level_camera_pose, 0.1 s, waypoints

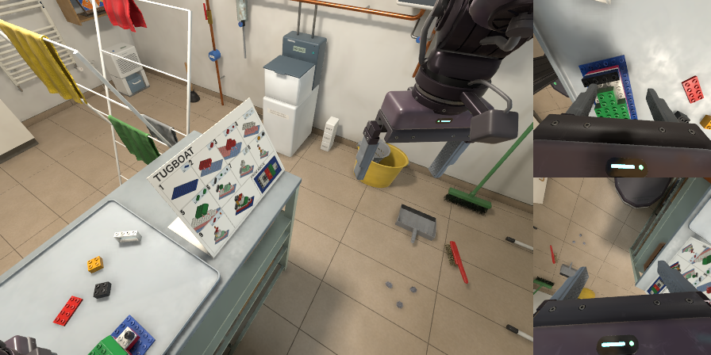R 204 278 264, 0 100 0, -100 0 -4, 110. L -410 615 25, 0 100 0, -62 0 78, 78. Base. Camera 702, 0 75 66, 100 0 0
R551569316500600500400500496110 L397654256500600500438500578078 B500500500

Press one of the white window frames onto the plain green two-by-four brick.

R551570316 L389654257500600500460500592078
